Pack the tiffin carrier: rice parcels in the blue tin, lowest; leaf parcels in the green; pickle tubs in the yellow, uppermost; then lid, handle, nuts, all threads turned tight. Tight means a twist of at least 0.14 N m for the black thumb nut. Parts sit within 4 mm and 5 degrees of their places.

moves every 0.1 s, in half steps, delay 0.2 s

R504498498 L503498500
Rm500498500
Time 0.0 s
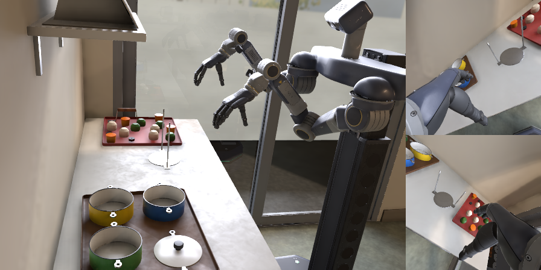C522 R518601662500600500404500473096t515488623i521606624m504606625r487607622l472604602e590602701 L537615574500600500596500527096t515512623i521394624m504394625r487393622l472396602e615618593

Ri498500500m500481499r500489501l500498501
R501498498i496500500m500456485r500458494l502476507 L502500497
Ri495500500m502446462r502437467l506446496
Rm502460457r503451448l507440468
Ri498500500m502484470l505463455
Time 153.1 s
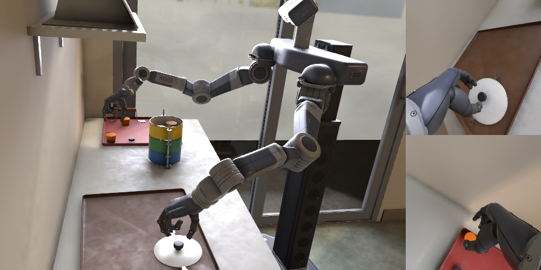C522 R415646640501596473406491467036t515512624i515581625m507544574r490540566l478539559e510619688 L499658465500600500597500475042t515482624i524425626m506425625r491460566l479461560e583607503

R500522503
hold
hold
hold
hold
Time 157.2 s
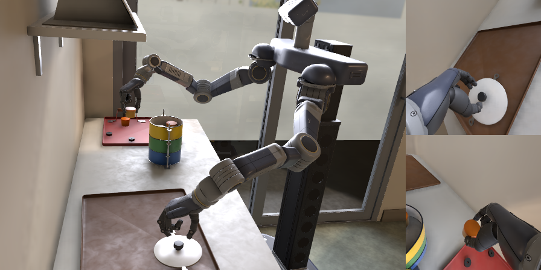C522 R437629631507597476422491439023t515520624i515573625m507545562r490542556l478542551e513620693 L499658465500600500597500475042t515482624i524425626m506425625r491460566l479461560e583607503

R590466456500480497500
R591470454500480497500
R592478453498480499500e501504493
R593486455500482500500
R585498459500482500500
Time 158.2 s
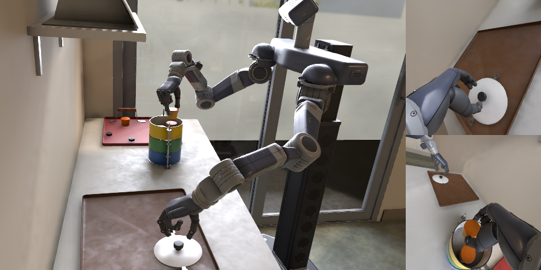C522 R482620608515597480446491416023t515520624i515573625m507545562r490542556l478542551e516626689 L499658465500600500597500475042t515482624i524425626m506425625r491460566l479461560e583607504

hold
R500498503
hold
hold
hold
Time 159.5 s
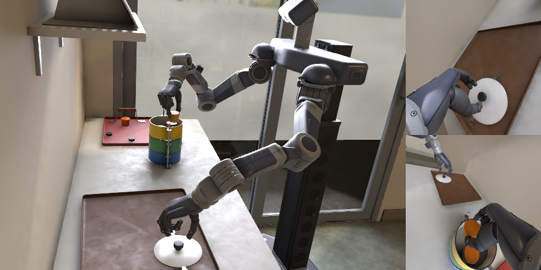C522 R483622607516596479448491415023t515520624i515573625m507545562r490542556l478542551e517628689 L499658465500600500597500475042t515482624i524425626m506425625r491460566l479461560e583607503

R500542503
R502548504500500500500
R503546502
R503538502
R500524503
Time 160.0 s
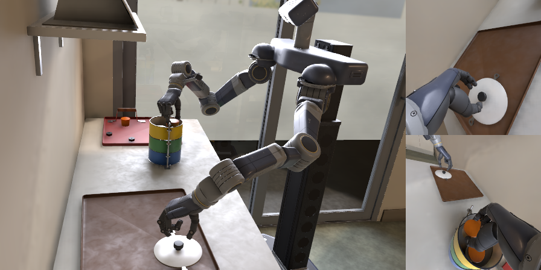C522 R483632607516597480447492416023t515520624i515573625m507545562r490542556l478542551e521633689 L499658465500600500597500475042t515482624i524425626m506425625r491460566l479461560e583607503

R500514503t501510498i501490498r500501500
R502508501t500503500i500497500
R502504501t500499500i500501500r500499500
Rt500498500i500502500r500499500
Rt500497500i500503500
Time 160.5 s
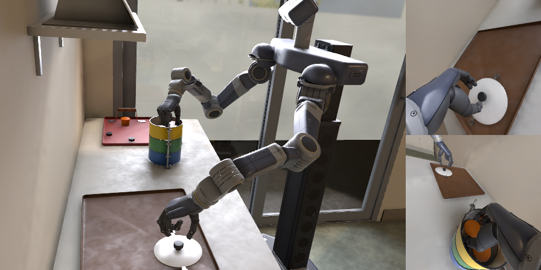C522 R483638607516597480447492416024t515519624i515573626m507545562r490543556l478542551e525637689 L499658465500600500597500475042t515482624i524425626m506425625r491460566l479461560e583607504

Rt500496500i500504500
Rt500493500i500507500m500499505r500500503l500498503
Rm500499506r500499504l500499503
Ri500503500m500500507r500499507l501498506
Rt500499500m499500506l500500504
Rm499500505r500500504
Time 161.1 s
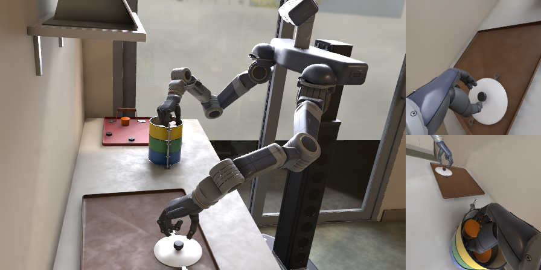C522 R483638607516597480447492416035t515512624i515581626m507544567r490541559l478541553e525637689 L499658465500600500597500475042t515482624i524425626m506425625r491460566l479461560e583607504

R500496503r500500502l500500502
R500482503m500500502r500500502
R502464504500500503500e476476504
R496442512504502505500
R486428525508504506500l501499501
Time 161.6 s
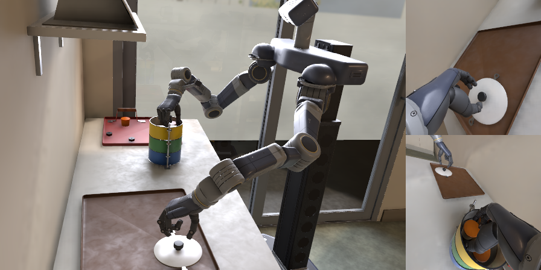C522 R483636607516597480447492416036t515511624i515582626m506544574r490540565l478540558e524636689 L499658465500600500597500475042t515482624i524425626m506425625r491460566l479461560e583607504

R471430544508506506500
R457444565508506509500
R447466581508504509500
R444486586508504509500
R441502586509506507500e506484538
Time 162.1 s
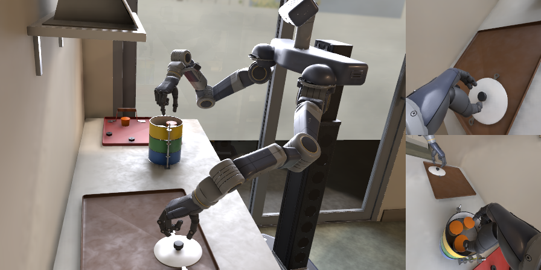C522 R476620617509599486444493417036t515511624i515582626m506544574r490540566l479539559e516625693 L499658465500600500597500475042t515482624i524425626m506425625r491460566l479461560e583607503

R441512586509506507500e509486537
R442520584508504509500
R443524583510504510500
R445528584510506510500
R445532584508506509500
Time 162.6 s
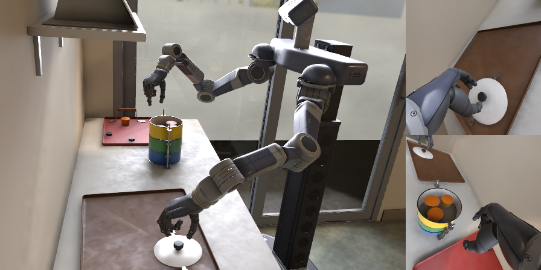C522 R459621640501600494441496419036t515511624i515582626m506544574r490540566l479539559e518621702 L499658465500600500597500475042t515482624i524425626m506425625r491460566l479461560e583607503

R445536581508506509500
R444538578510506510500
R447542578510506510500e508496516
R448544576508506509500
R447544578508506509500
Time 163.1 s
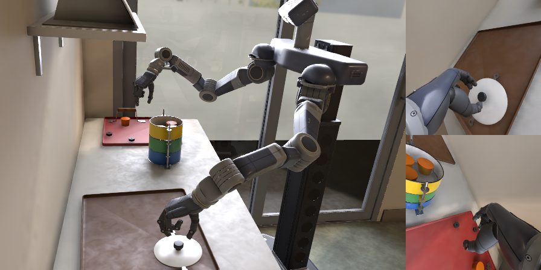C522 R443630663493600503437498422036t515511624i515582626m506544574r490540566l479539559e521621707 L499658465500600500597500475042t515482624i524425626m506425625r491460566l479461560e583607503

R448546576510504510500
R450548575510504510500
R451548573510506510500
R454548566508506509500
R461546556508504509500
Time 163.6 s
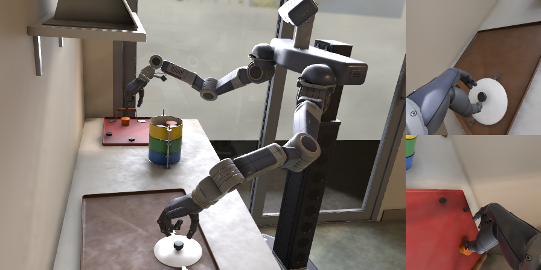C522 R428643685486598511434499425036t515511624i515582626m506544574r490540566l479539559e521620709 L499658465500600500597500475042t515482624i524425626m506425625r491460566l479461560e583607503

R472538539507504508500
R483528525
R493514512
R500502503502500501500
hold
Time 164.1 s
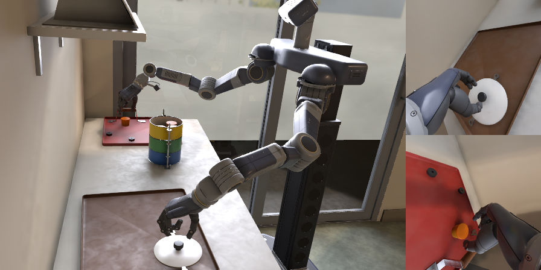C522 R418655698481596518431500428036t515511624i515582626m506544574r490540566l479539559e519619708 L499658465500600500597500475042t515482624i524425626m506425625r491460566l479461560e583607503

R503498500
hold
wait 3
R501498498
R502498497
hold
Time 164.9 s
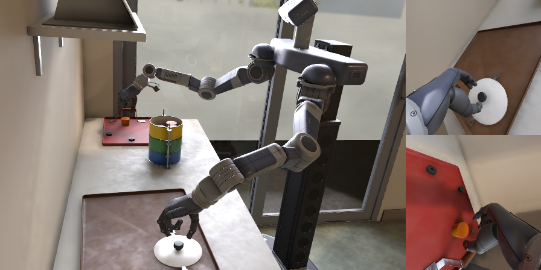C522 R418656699480596519431500428036t515511624i515582626m506544574r490540566l479539559e519619707 L499658465500600500597500475042t515482624i524425626m506425625r491460566l479461560e583607503

hold
hold
R503514500
R503532500
R503544500e504510495
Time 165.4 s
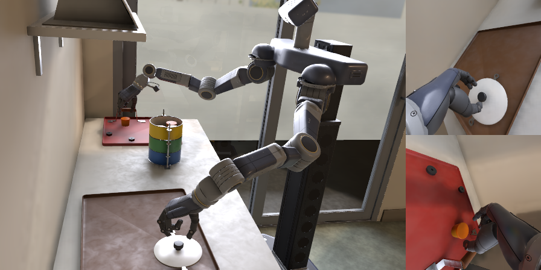C522 R418656698480596519431500428036t515511624i515582626m506544574r490540566l479539559e519619707 L499658465500600500597500475042t515482624i524425626m506425625r491460566l479461560e583607503

R500544500t500504500i500496500e505508494
R502532501t500512500i500488500
R503518500499500502500t500512500i500488500
Rt500502500i500497500
Rt501505499i501494498m500500498r500500499l500500499
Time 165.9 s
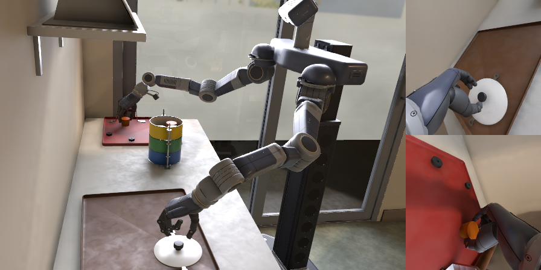C522 R418666698480596519431500428026t515518624i515574626m506544574r490540566l479539559e520622706 L499658465500600500597500475042t515482624i524425626m506425625r491460566l479461560e583607503

Rt501511498i502488497m500500497r500500497l500500497
R502500501t501514497i502487497m500500497l501500497
Rt501515497i501486497m500500497r500500497
R503498500m500500497r500500497l501501498
Rm500500497l500500498
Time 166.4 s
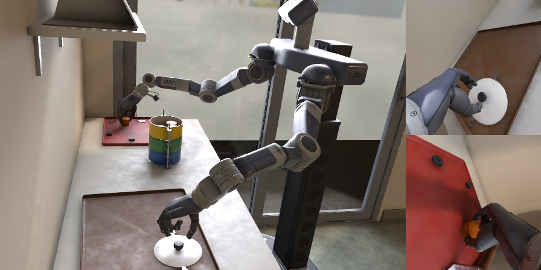C522 R418667698480596518431499428022t515520624i516572625m506544571r490540563l479539557e521622706 L499658465500600500597500475042t515482624i524425626m506425625r491460566l479461560e583607503

Rm500500497r500500497l500500498
R503496500m500500497l500500498
R504482498m500500497r500501497l500501498
R508466493
R516446477500498500500m500501498r500501498l500501498
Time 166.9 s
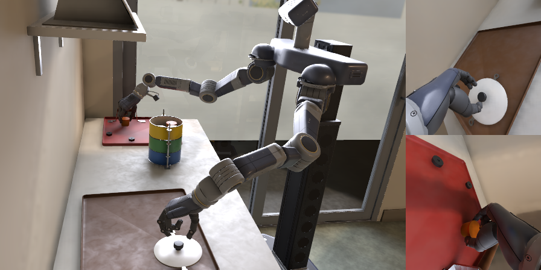C522 R418666698480596518431499428022t515520624i515572625m506544566r490540559l479540553e521622706 L499658465500600500597500475042t515482624i524425626m506425625r491460566l479461560e583607503

R527436458500496500500
R538432441500494500500
R546434432500494500500m500500499r499501499l500501499
R549436424500494500500e505502504
R551440421501494498500e499498502
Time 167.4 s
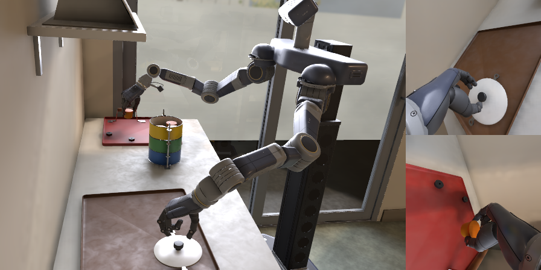C522 R424651687479596518433499426023t515520624i515572625m506545564r490541557l479541551e523624708 L499658465500600500597500475042t515482624i524425626m506425625r491460566l479461560e583607503

R553444419500494497500e494496495
R554446418498494499500e490496490
R552448416500494500500e487494487
R553452415500494500500
R555454416498494499500
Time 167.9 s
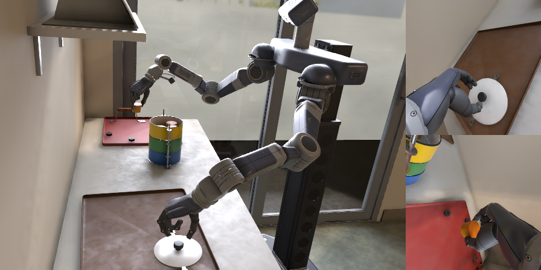C522 R438635665478596517437499422023t515520624i515572625m506545563r490542556l478542551e524624708 L499658465500600500597500475042t515482624i524425626m506425625r491460566l479461560e583607503

R555456416500494497500
R555458413501494498500
R556462412500494500500e470478470
R557466413498494499500
R557472413498494499500
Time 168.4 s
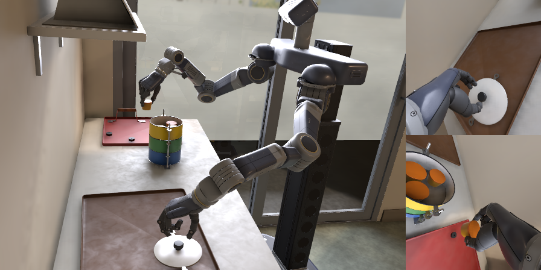C522 R453623641477596516442500419023t515520624i515572625m506545563r490542556l478542551e518621702 L499658465500600500597500475042t515482624i524425626m506425625r491460566l479461560e583607503

R554484418500494500500
R548496426500494500500
R534512450
R520524475498496499500
R509516492
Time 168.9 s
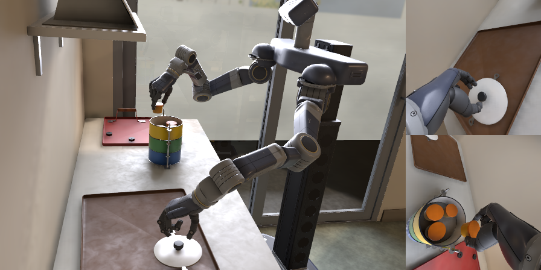C522 R466619618476596515446500416023t515520624i515572625m506545563r490542556l478542551e511618691 L499658465500600500597500475042t515482624i524425626m506425625r491460566l479461560e583607504

hold
R502500501
hold
hold
hold
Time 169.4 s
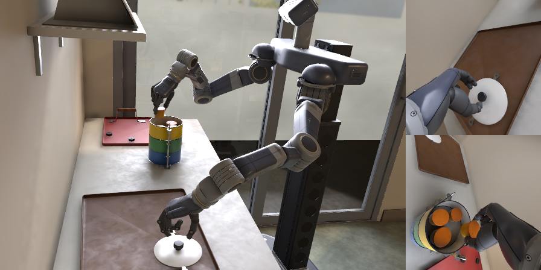C522 R468622616477596514447500415023t515520624i515572625m506545563r490542556l478542551e512620689 L499658465500600500597500475042t515482624i524425626m506425625r491460566l479461560e583607503

hold
hold
R502498504
R501498506
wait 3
R502512504502500501500e502504507 L503512502
R502528504e508512509 L503528502
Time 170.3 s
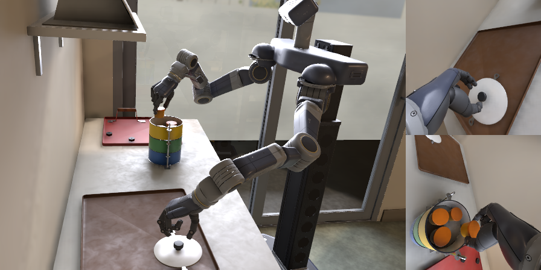C522 R468622616477596514447500415023t515520624i515572625m506545563r490542556l478542551e512620689 L499658465500600500597500475042t515482624i524425626m506425625r491460566l479461560e583607503

R502542504 L500536503
R503550502 L500534503499500502500t500496500i500505500m500504500
R502548501 L503526502t500488500i500512500m500512500
R502538501 L503516502i500513500m500512500
R502524504 Lt500490500i500511500m500512500
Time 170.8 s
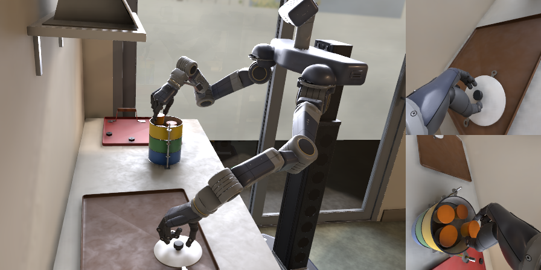C522 R468631617477596515447500415023t515520624i515572625m506545563r490542556l478542551e515625691 L499665465500600500597500475040t515481624i524426626m506426625r491460566l479461560e582610505

R502514504t500511498i501490498r500501500 Lt500502500i500501500m500505500
R502508501t500504500i500497500 Lt500497499i499503499m500501499
R502504501t500499500i500501500r500499500 Lt501490497i499505498m500502498r499500498l500500498
Rt500498500i500502500r500499500 Lt501488497r500500497l501500497
Rt500497500i500503500 Li499505498m500503498r500500497
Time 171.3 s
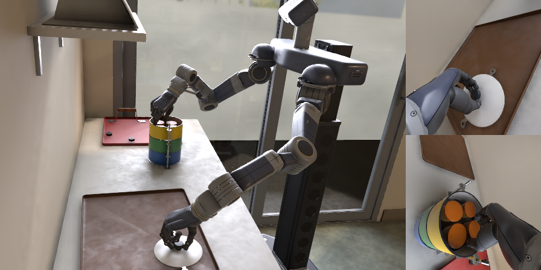C522 R468638617476596515447500415023t515520624i515572625m506545563r490542556l478542551e519629692 L499667465499600500597500475023t515475625i524436626m506437626r491460566l479461560e582611505

Rt500496500i500504500 Lt501489497i499507498m500505498r500500497l501499497
Rt500494500i500506500m500499505r500500503l501498502 Lr500500497
Rm500498507r500499504l500498505 Lr500500497l500500498
Ri500503500m500499507r500499507l500499504 Lt501488497r500500497l500500498
Rm500500506l500499506 Ll500500498
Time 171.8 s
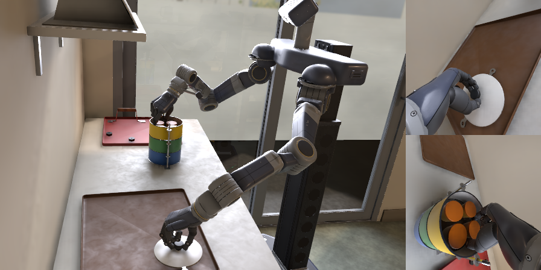C522 R468638617476596515447500415031t515515624i515578625m506544564r490542557l478541551e519629692 L499668465500600500597500475021t515473624i524437626m506437625r490460561l479460555e582611505

Ri500501500r500500504 Lr500499497l500499498
R502496501500502500500m500501503 L502496504t501487497i499507498m500505498l500499498
R502484501499504502500r500500502l501500502 L502482504i499508498
R500470503499508502500m500500501 L501464508r499499499l500499499
R499458507498518503500 L499442524t502486497i498508498m500506498e520488488
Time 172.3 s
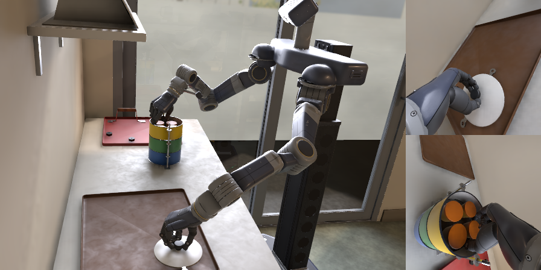C522 R468638617477596515447500415035t515512624i515581625m506543573r490541564l478539558e519629692 L499668465500600500597500475021t515473624i524437626m506437625r490459558l479460552e582611505

R499448512496526505500 L496430545r499498499e529486485
R493442522495532506500 L491426567t502485496
R485442532497536508500 L489430583i498509497
R477452543497536508500 L486438593500502500500
R474462550497536508500e490478510 L485442597e506492495
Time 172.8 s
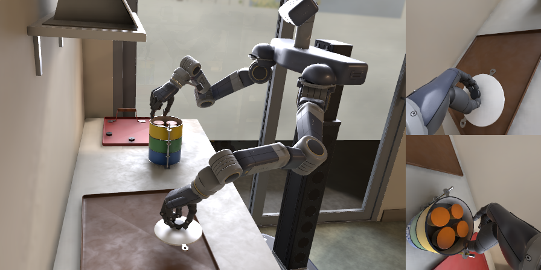C522 R467626619476596517432496427035t515512624i515581625m506543574r490541566l479539560e514624690 L498653474500600499597500475020t515472624i524437626m506437625r490458556l478458551e589609502

R470474558497538508500e495484516 L485448597e501488496
R471482561497536508500e501492516 L486450600e492486497
R469490562495536506500e503500515 L486454603e484486498
R468494561494536508500e506502515 L483456603e477484500
R468500561497536508500e507504513 L483458603501502498500e470484502
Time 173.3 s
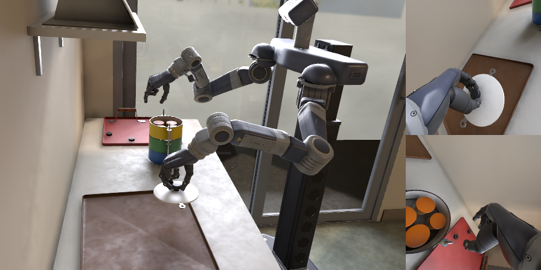C522 R459616633476595522411488455035t515512624i515581625m506543574r490541566l479539560e512619692 L494638500500600499597500474020t515472624i524437626m506437625r490457556l478458551e592607501

R469506562497538508500e509504512 L486460603e464482505
R469508562497538508500 L486464603e459480507
R469510560497536508500 L485466605e455478508
R469512560497536508500 L483466606502502501500e449476514
R469514560495536509500 L483466606e445478518
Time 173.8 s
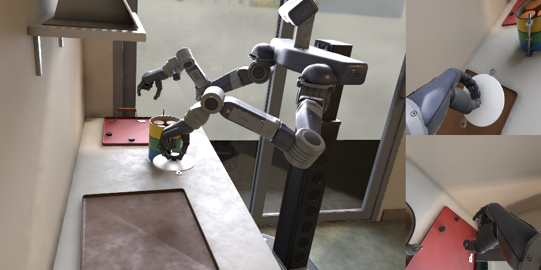C522 R450617650478594525402481490035t515512624i515582625m506543574r490541566l479539560e514620696 L489627528500600499596499474020t515472624i524437626m506437625r490457556l478458551e584602502

R469516560495536509500 L485468605e443474521
R469518560497536508500 L485472605e438472528
R470518558497536508500 L486474606e436472534
R470520558497536508500 L485474607500502500500e431470543
R470520558497536508500 L485476607
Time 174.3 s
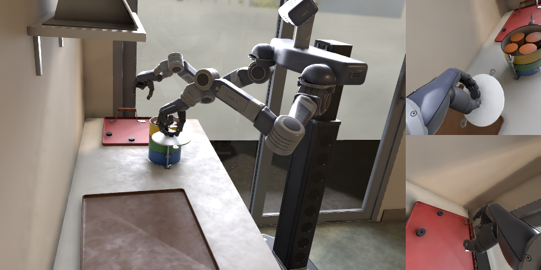C522 R441621666481594529407474524035t515512624i515582625m506543574r490541566l479539560e516622698 L484619557500600500596500473020t515472624i524437626m506437625r490457556l478458551e569595507

R471522556497536508500 L485480607
R473524555497538508500 L485484607
R473524555495538509500 L485486605e440476567
R473524555495536509500 L486492603e446478570
R473526555497536508500 L488500597500502503500e454482566
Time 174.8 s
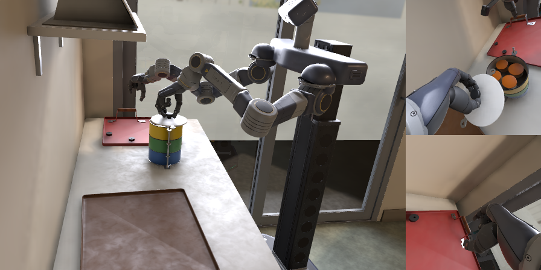C522 R432628682486594531423470556035t515512624i515582625m506543574r490541566l479539560e515622696 L479614587500600500596500472020t515472624i524437626m506437625r490457556l478458551e551588521

R471526554497536508500 L490510578
R471524554497536508500 L493512555
R472526552497536508500 L497514530
R475530549497536508500 L501514511
R477530546497532508500 L504508501
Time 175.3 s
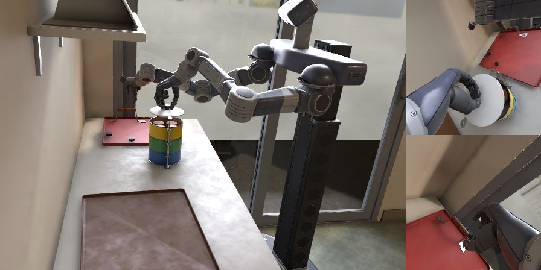C522 R424636698491595531449468580035t515512624i515582625m506543574r490541566l479539560e512619692 L475615611500600499596500471020t515472624i524437626m506437625r490457556l478458551e540585537

R479528540497528508500
R485522529498524506500
R494516518499516504500 L503498500
R501508506500508503500
hold
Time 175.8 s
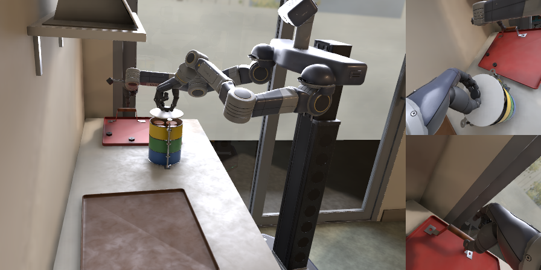C522 R417644710494595530477469592035t515512624i515582625m506543574r490541566l479539560e505609683 L475617612499600500596500471020t515472624i524437626m506437625r490457556l478458551e539586538

R504496498
hold
hold
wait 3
R506496495 L505498496
R508496493 L505498494
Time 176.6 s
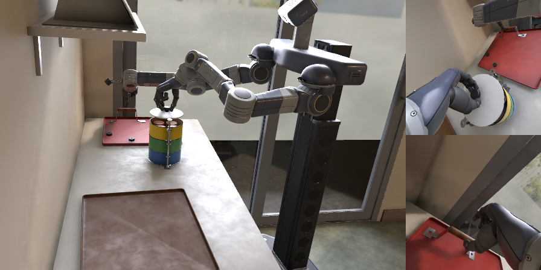C522 R417646711494595531481469593035t515512624i515582625m506543574r490541566l479539560e504607681 L475617612500600500596500471020t515472624i524437626m506437625r490457556l478458551e539586538

hold
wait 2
Rt500499500i501502500
Rt500494501i502508501m500501511
Rt500486501i505513502m499514535
Rt500480499i506519499m499537546
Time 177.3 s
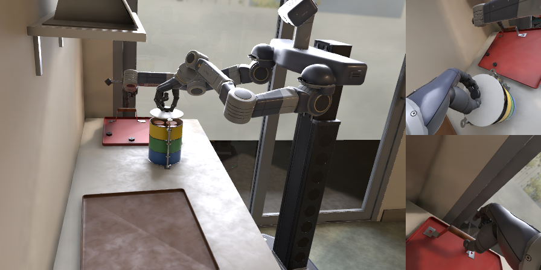C522 R417646710494595531481469593036t515512624i515582625m506543574r490541566l479539560e504607681 L475617612500600500596500471020t515472624i524437626m506437625r490457556l478458551e540586538

Rt500483498i506513499m501557536
Ri504509498m501547515
Rm501527502
hold
hold
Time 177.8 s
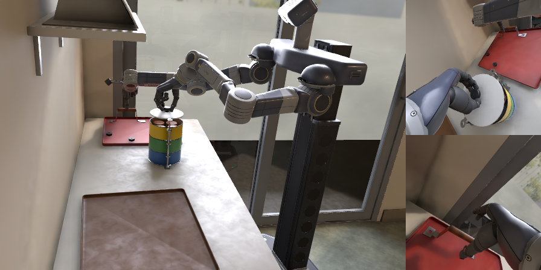C522 R417646710494595531481469593096t515489623i523604625m506597626r490541566l479539560e504607681 L475617612500600500596500471020t515472624i524437626m506437625r490457556l478458551e540586538

Rt500507501i500491501m500491500 L504502498
Rt500511501i500488501m500489500 L502508497500502500500
Rt500514501i500488500m500489500 L502510497
Rt500512500i500490500m500489500 L502508497
Rt500511500i500489500m500488500 L504508498
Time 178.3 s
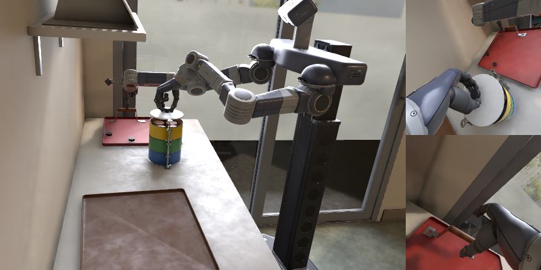C522 R417646710494595531481469593087t515495624i523596626m506598626r490541566l479539560e504607681 L475618612500600500596500471020t515472624i524437626m506437625r490457556l478458551e540587538

Rt500513500i500489500m500488500 L503508500
Rt500512500i500489500m500488500 L503506500
Rt500510500i500490500m500489500
Rt500502500i500495500m500494500
Rt500502500i500497500m500496500
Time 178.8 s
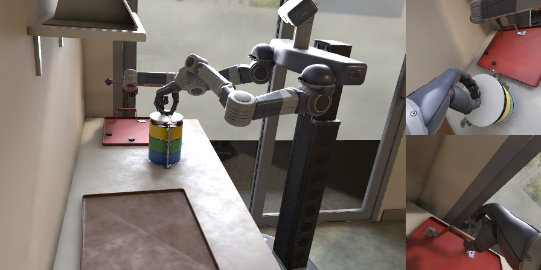C522 R417646710494595531481469593050t515515625i523579626m506580626r490541566l479539560e504607681 L475621611500600500596500470020t515472624i524437626m506437625r490457556l478458551e540588537

Rt500499500
Rt500505499i500496499m500496499r500500499l500500499
Rt500503500i500499500m500500499r500499500l500500499
Rm500501500l500501500
R506500499r500500501l500500501
R504512501499498502500 L504508498
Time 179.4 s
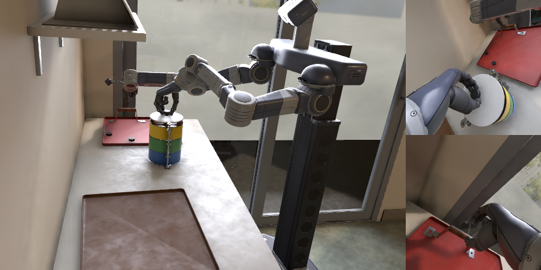C522 R417646710494595531481469593034t515521624i523571625m506571625r490540566l479539559e504607681 L475621611500600500596500470020t515472624i524437626m506437625r490457556l478458551e540589537

R505528504 L503518500
R506538502 L503518500
R506538499t500505500i500495500m500496500 L503512500t501489497i499506498m499505498
R504528498t500506500i500494500m500495500 L502506497t500496499i500502499m500502499
R504514498i500494500m500495500 L502502497t500501500i500499500m500499500
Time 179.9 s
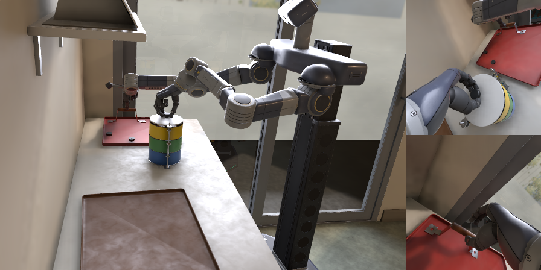C522 R417651711494595530480469593036t515521625i523572626m506572625r490540567l479539560e505610681 L475624612500600500596500470020t515472624i524437626m506437625r490457556l478458551e540590537

R504504498t500505500i500494500m500495500 Lt500502500i500498500m501498500
Rt500505500i500494500m500495500 Lt500503500i500497500m500497500
Rt500505500i500494500m500495500 Lt500504500i500496500m500496500
Rt500505500i500494500m500495500 Lt500508500i500490500m500490500r500500503l501502502
Rt500500499i500499500m500495500 Lt500506500r500501504l501503503
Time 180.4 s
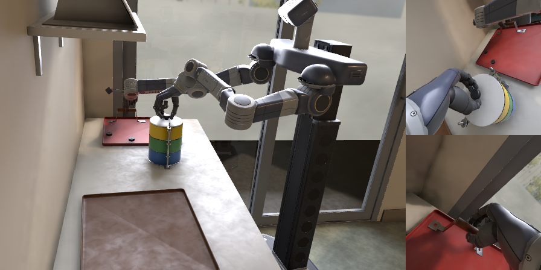C522 R417656711494595530480469593019t515529625i523563626m506565625r490540567l479539560e505610679 L475625611500600500596500470025t515475624i524434626m507435625r490457556l478458551e540591537

Rt500502499i500497499m500499499 Lr500502507l500502505
R506498499t500508498i499494498m500498498r500500499l500500499 Lr500501504
Rt501514497i499492498m500496498r500500497l501500497 Lr500499503l500500502
R506494499t501517495i499491497m500494498 L504496498r500500502l501500502
R504480498500496503500r500500497l501501497 L505482496502500501500r500500502e501484496
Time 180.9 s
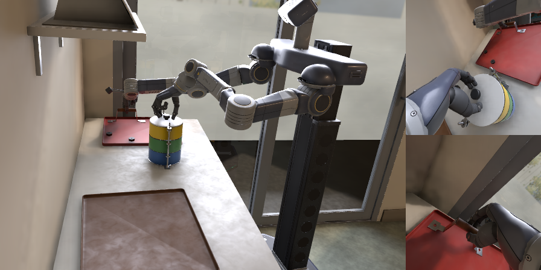C522 R417656711494595530480469593014t515531624i524560626m506561625r490540566l479539560e505610680 L475625611500600500596500470042t515482624i524424626m507425625r490459562l478461556e540591537

R505464494500490503500t502515495m500493497r500500497l501500497 L506466489l501500502e502482494
R508448481500482500500r500500497l500500498 L509460462503498500500r500501501e513490477
R510434465500476500500r500500497l500500498 L514462433504498498500r500501501l500500501e528492451
R514430443500470500500e512522530 L517474407504498498500l500500501
R518430425501466498500m499493497r500501497l500501498e511512521 L518484395507498498500r500500501
